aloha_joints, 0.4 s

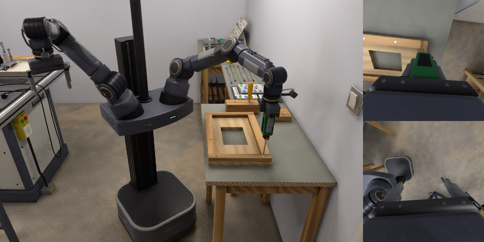R joints -30 -28 -41 91 -39 104 -20, 208 -484 401, 0 0 -100, 0 -100 0, 110. L joints 9 59 28 43 -44 86 67, 653 238 200, 0 1 -100, 82 -57 -1, 42. Torso joints 586. Base. Camera 1305 -619 810, -73 47 -49, 56 83 -2
[0.149, 1.027, 0.480, 0.749, -0.763, 1.501, 1.176, 0.38, -0.518, -0.493, -0.713, 1.587, -0.686, 1.816, -0.356, 1.00, 0.586, 0.000, 0.000, 0.000]

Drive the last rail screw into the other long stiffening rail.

[0.316, 0.874, 0.517, 0.944, -0.751, 1.451, 1.117, 0.29, -0.516, -0.496, -0.712, 1.590, -0.687, 1.815, -0.356, 1.00, 0.586, 0.000, 0.000, 0.000]
